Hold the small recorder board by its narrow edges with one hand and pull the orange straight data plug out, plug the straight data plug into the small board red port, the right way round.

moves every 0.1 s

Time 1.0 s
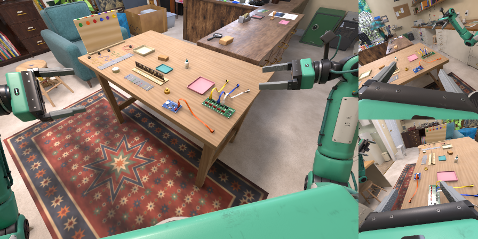C549 R567570362416538539544505590110e617626287 L429562334582521553541543419110e377629255

R500500499500500500460 L500501499500500500479
R494502499499503500460 L503504504499501501500
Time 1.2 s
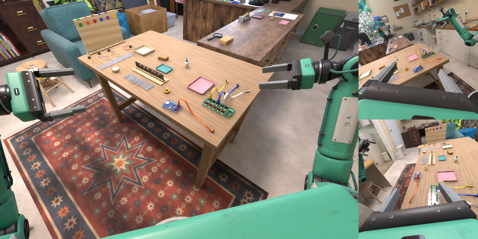C549 R567570362416538539544505590092e617626287 L429562334582521553541543419097e377629255

R486505500498508499460 L507509512497504503500
R475510501497513498460 L512515522496506505500
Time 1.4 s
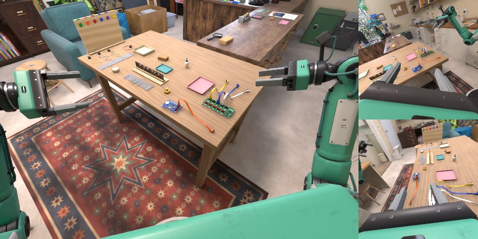C549 R564572362420540544550506586052e616627287 L431564338584525549537541417089e377628257

R466513502496516497500 L517519530495507506500
R461514502496518497500e490506504 L520522533494508506500
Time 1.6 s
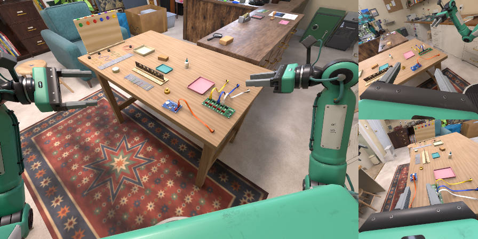C549 R556574363426543552560508579041e615628286 L435568345585530544530540413089e378626262

R460515502496518497500e486506509 L521523534494508506500
R461515502496518498500e484504513 L521524534494508506500
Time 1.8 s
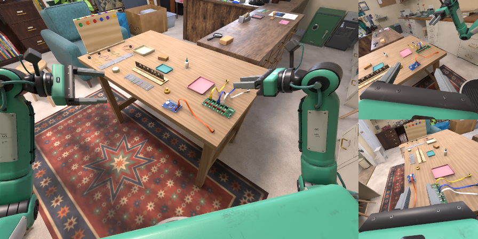C549 R548577363435546560570509571041e613630287 L439573352586535537523537410089e380623268

R462515502496518498500e482502517 L521524534495508506500
R461516502495518498500e475503522 L522525534494508507500
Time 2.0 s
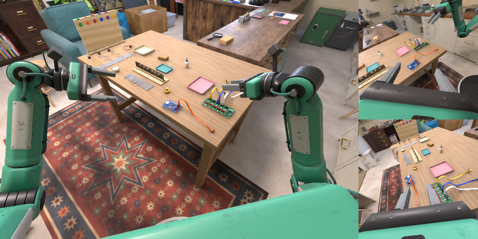C549 R540580364444549566579510560041e609631290 L444578359587540530516534407089e383621275

R463516503495518497500e469503525 L521525532494507507500
R462517503496518497500e464503526 L522525532495507507500
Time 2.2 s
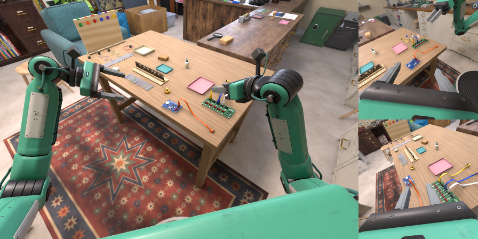C549 R532584365454553571587510549041e603632294 L449584366586546523509530405089e386618281

R462517503496518497500e464501527 L523526531495508506500
R463518503496518498500e472493530 L524526531494508506500
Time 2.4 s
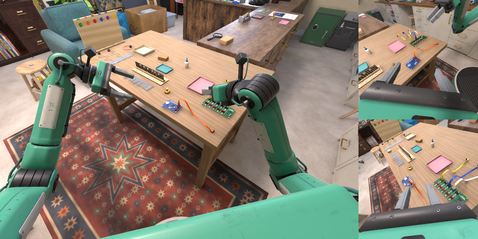C549 R524588365464556575592510537041e595632299 L453589373585550515502527404089e390615287

R464518504495518498500e482482535 L524526530494508507500
R465519505495517497500e500462545 L524526527495507507500
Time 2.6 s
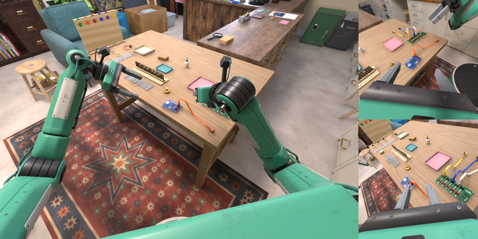C549 R516591366475559577597509524041e592629305 L459594379583555508495522403089e395611293

R467519506496516497500e509443553 L524526525495507506500
R470522507496517498500e503440552 L524528523495507506500
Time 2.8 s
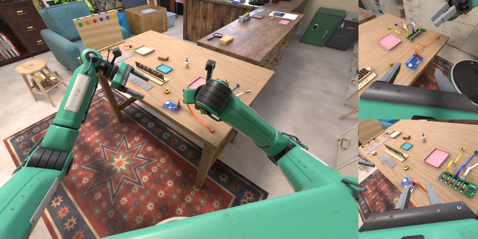C549 R510595368486561578599507512041e593618316 L464600384581558501489518402089e400607299

R471524509495517498500e485451544 L526529522495507507500
R472526511495517498500e470465534 L528530519494507507500
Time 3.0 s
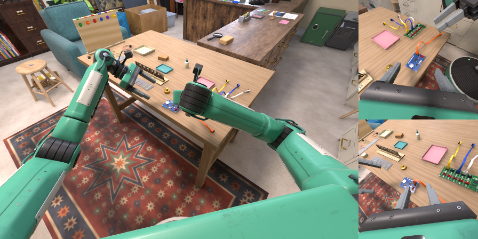C549 R504600370497564577600506500041e591608325 L469606389578562494482513402089e406603304

R474529514495517498500e465478525 L529532515494508507500
R480530516495517498500e467481520 L529532510495508506500
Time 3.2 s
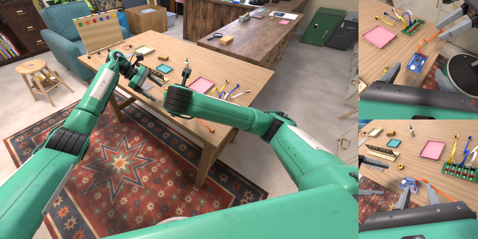C549 R498607373507566575599504486041e584603331 L476613392575565486476507403089e414598309

R489527516495516498500e476479517 L526528505496507506500
R497522514496513498500e485480513 L521523499496505505500
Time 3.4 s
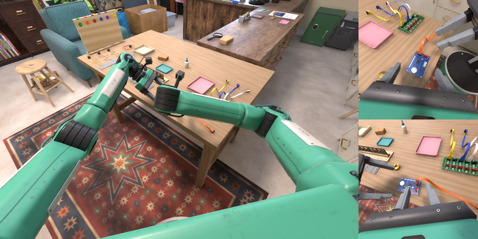C549 R497612377517568571597502475041e578599334 L481618393571567480471503404089e421594312

R502516511497510499500e492483510 L516517496497504504500
R502511507498506499500e496487507 L510512496498503503500
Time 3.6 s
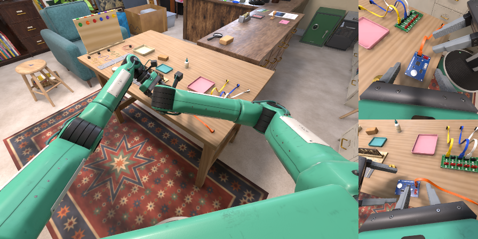C549 R497615379522569568595501469041e576595336 L484622392569568477468500405089e425592313

R501505503 L505505498
hold
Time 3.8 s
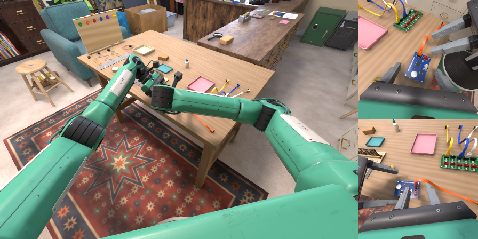C549 R497616380523570568595500468041e576594337 L484622392569569476467500406089e426591314

hold
L499500498
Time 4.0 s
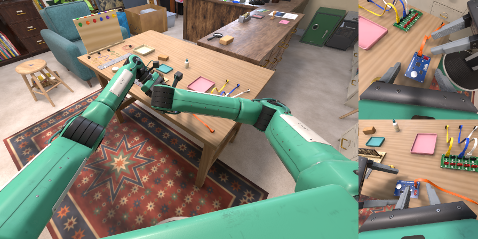C549 R497616380523570568595500468041e576594337 L484622392569569476467500406089e426591314

hold
hold
R499501498
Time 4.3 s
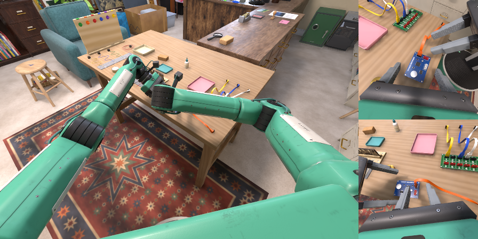C549 R498616380523570568595500468041e576594337 L484622392569569476467500406089e426592314

hold
hold
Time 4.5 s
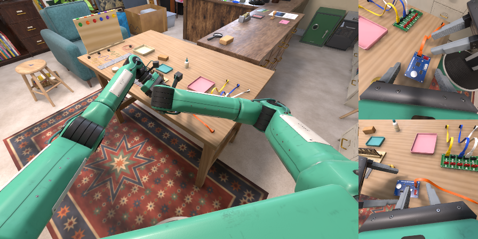C549 R497616380523570568595500468041e576594337 L484622392569569476467500406089e426592314

hold
L506507496
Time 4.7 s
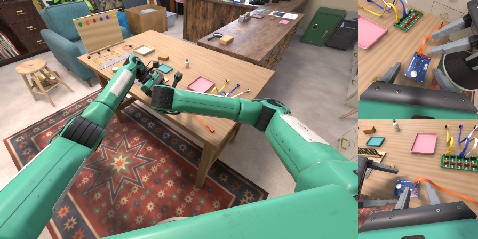C549 R497616380523570568595500468041e576594337 L484622392569569476467500405089e426592314

L512514493
L515517491
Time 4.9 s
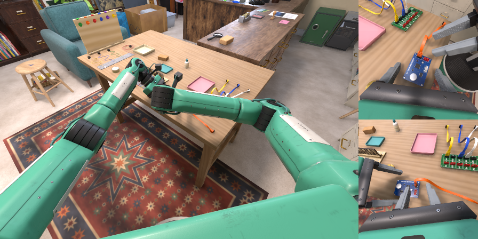C549 R497616379523570568595500468041e576594337 L487626390568569476467500405089e427594313

L513515492
L510512493
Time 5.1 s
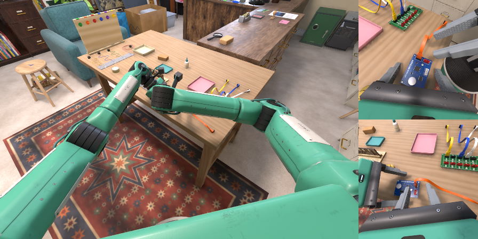C549 R497616379523570568595500468041e576594337 L490629389569569476467500405089e428596312

L507509494
L504505496
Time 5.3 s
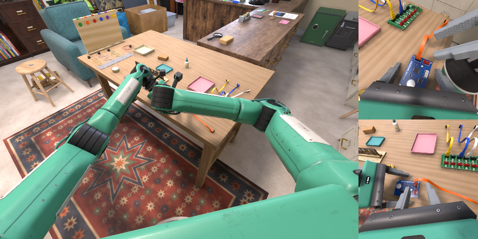C549 R497616380523570568595500468041e576594337 L491631388569569476467500405089e428598312

hold
L500500499
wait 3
L500500498
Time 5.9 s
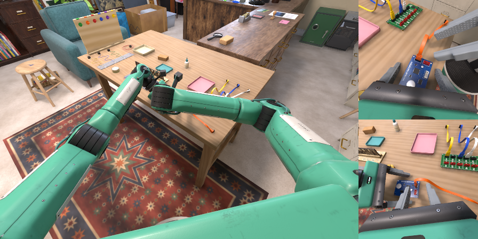C549 R497616380523570568595500468041e576594337 L492631388569569476467500405089e428598311

L499500497
hold
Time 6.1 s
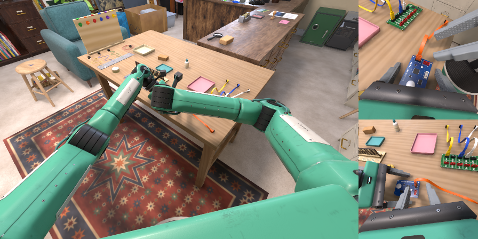C549 R497616380523570568595500468041e576594337 L492631388569569476467500405089e428598311

hold
hold
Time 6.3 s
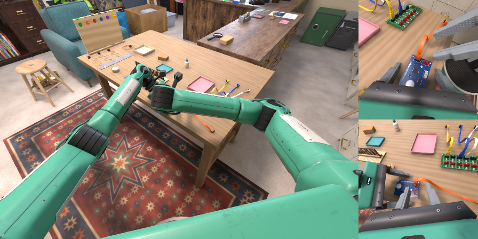C549 R497616380523570568595500468041e576594337 L491631388569569476467500405089e428598311

L500501499500500500460
L500501499500500500460
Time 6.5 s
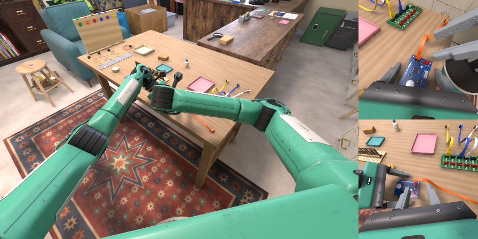C549 R497616380523570568595500468041e576594337 L491631388569569476467500405076e428598311

L500500499500500500460
L500500498501500500460
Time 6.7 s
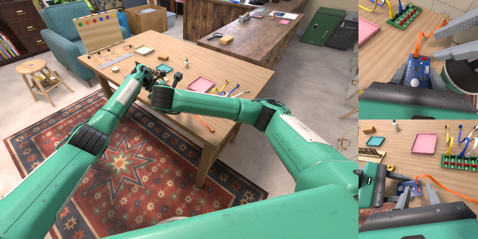C549 R497616380523570568595500468041e576594337 L492631388569569476467500405059e428598311

L500500498501500500490
R500500499 L500500499500500500490
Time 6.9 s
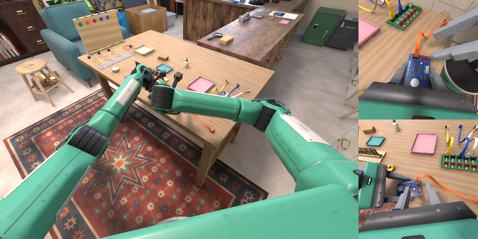C549 R497616380523570568595500468041e576594337 L492631388568569477467500405059e428599311

L500500499500500500490
hold
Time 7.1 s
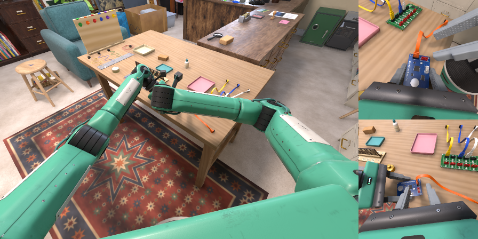C549 R497616380523570568595500468041e576594337 L492631388568569476467500406059e428598311

hold
L499500499
L499501499
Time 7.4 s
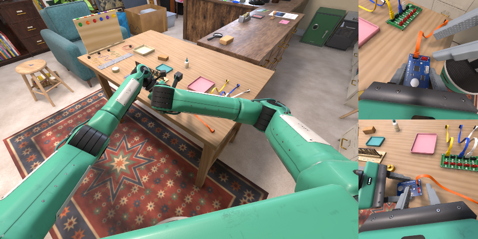C549 R497616380523570568595500468041e576594337 L492631388568569477467500406059e428598311

L500503499
L500505499
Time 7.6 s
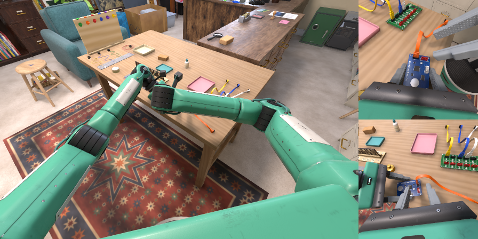C549 R497616380523570568595500468041e576594337 L492631388569569476467500406059e428598311

L500508499500500500500
L500509499
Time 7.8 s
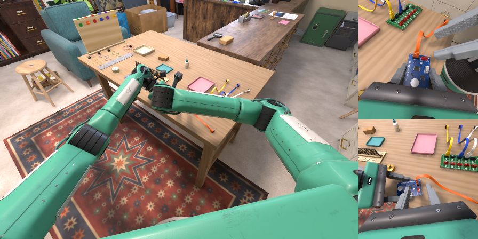C549 R497616380523570568595500468041e576594337 L492631388569569476467500406059e428598312

hold
hold
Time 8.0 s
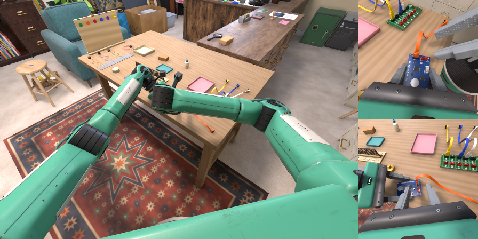C549 R497616380523570568595500468041e576594337 L492631389569568476467500406059e428598312

R500507505500501500477e501493503
R501513511e502487505
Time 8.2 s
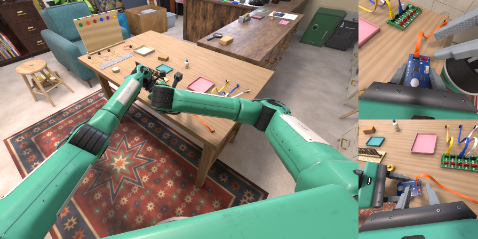C549 R497617381523570568595500468029e576593338 L491631389569568476467500406059e428598312

R503517516500501500500e504485505
R503519517e503485505
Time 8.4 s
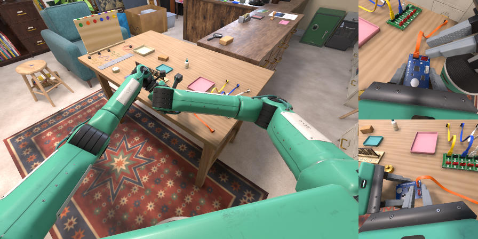C549 R498620384524570568594500467018e577590339 L492631389569568476467500406059e429598312

R503517516e503485505
R503514513e503484505
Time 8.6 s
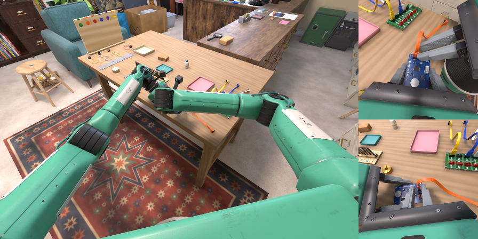C549 R498624387524570568594500467018e578587340 L492631389569568476467500406059e428598312

R503509509500500501500e502486504
R503507505e501490503
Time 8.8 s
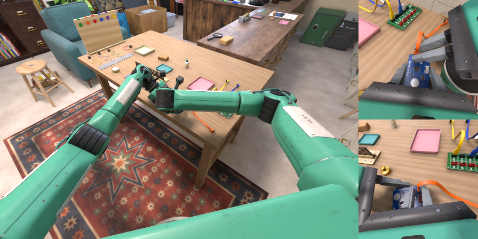C549 R499626389524570568594500467018e578585340 L492631389569568476467500406059e428598312

R501503502e500494502
R500502501
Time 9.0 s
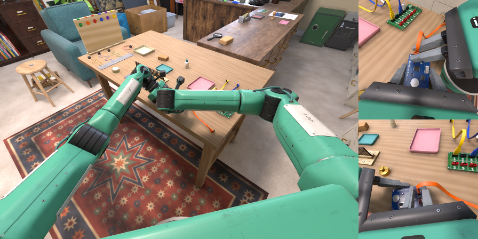C549 R500626390524570568594500466018e578583341 L491631389569568476467500406059e428598312

hold
hold
hold
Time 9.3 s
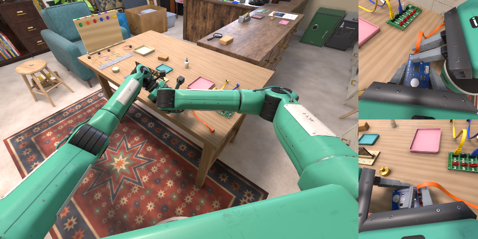C549 R499626390524570568594500467018e578583341 L491631389569568476467500406059e428598312

R500501499500500500482
hold
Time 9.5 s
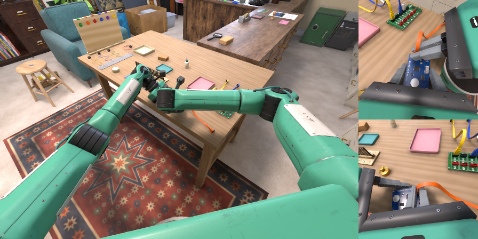C549 R499626390524570568594500467006e579583341 L491631389569568476467500406059e428598312

hold
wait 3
R500499500
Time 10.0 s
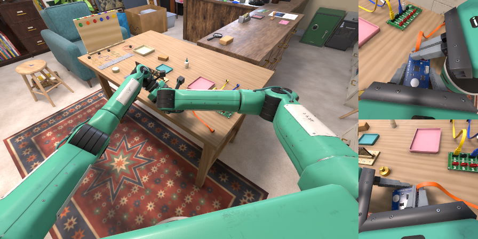C549 R499626390524570568594500467005e579583341 L491631389569568476467500406059e428598312

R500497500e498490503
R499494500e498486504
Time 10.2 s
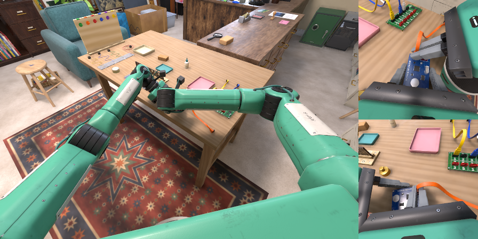C549 R500626390524570567594500467005e579582341 L492631388569568476467500406059e428598312

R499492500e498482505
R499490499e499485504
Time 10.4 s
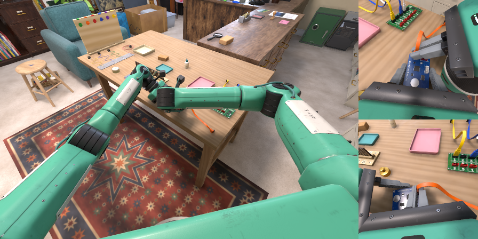C549 R500625390524570567594500467005e578579341 L492631388570568476467500406059e428598312

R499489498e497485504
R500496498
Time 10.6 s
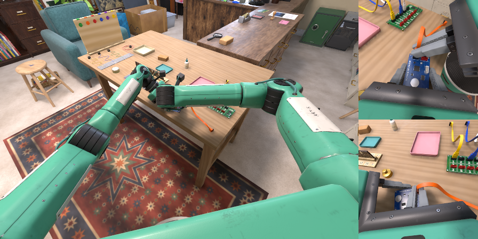C549 R499623390524570568594500467006e578576342 L492631389569568476467500406059e428598312

R500500500
hold
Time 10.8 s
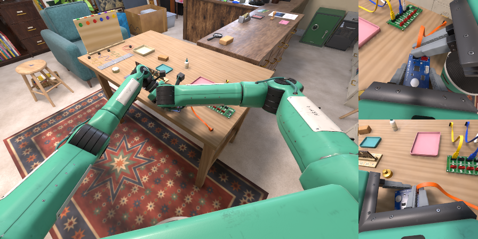C549 R499623390524570568594500467006e578575343 L492631389569568476467500406059e428598312

hold
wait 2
R499501498
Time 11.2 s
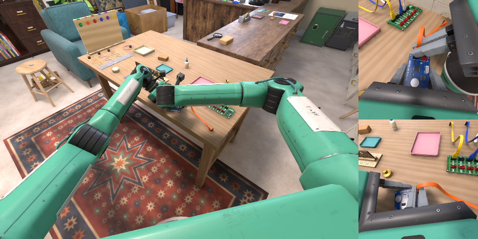C549 R499623390524570568594500467005e578575343 L492631389569568476467500406059e428598312

R498501496
R498501495e496494502
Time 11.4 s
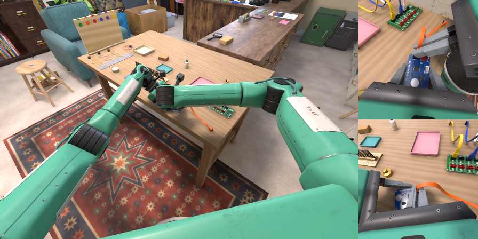C549 R499623389524570568594500467005e578576343 L492631389569568476467500406059e428598312

R498501494e497493502
R498500494e496493502
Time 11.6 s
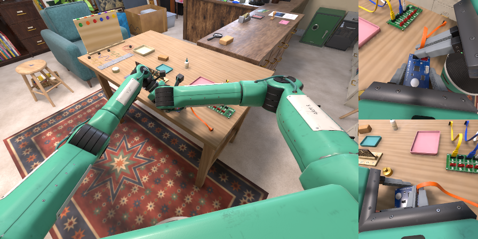C549 R499623388524570568594500467005e578574343 L492631389569568476467500406059e428598312

R498501494e497497501
R498501494e498497501
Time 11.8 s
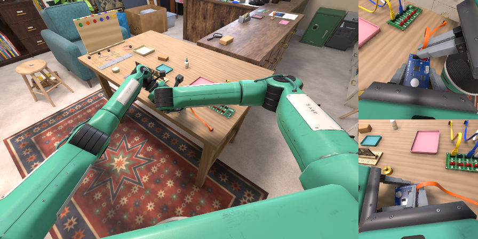C549 R498623387524570568594500467005e577573343 L492631389569568476467500406059e428598312

R498502493e498497501
R498503494e496493502
